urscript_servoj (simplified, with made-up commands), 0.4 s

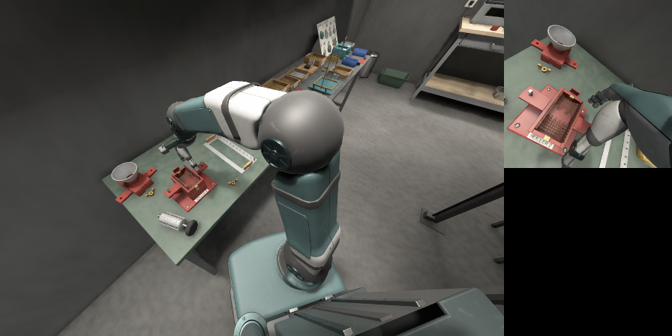R joints -33 12 106 40 4, 467 280 145, -25 -11 -96, 84 47 -27, 96, tips 15 -13 123, 21 106 124, 4 106 125. Torso joints 504. Base. Camera 13 154 648, 59 -15 -79, -25 -97 0
servoj([-0.5676, 0.2141, 1.8481, 0.7055, 0.0681])
rq_move(0)
set_thumb([0.015, -0.013, 0.123])
set_index([0.021, 0.106, 0.124])
set_middle([0.004, 0.106, 0.125])
set_torso([0.504])
set_base([0.000, 0.000, 0.0000])

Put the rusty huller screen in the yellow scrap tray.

servoj([-0.5432, 0.2353, 1.8509, 0.6883, 0.0616])
set_base([0.000, 0.000, 0.0003])
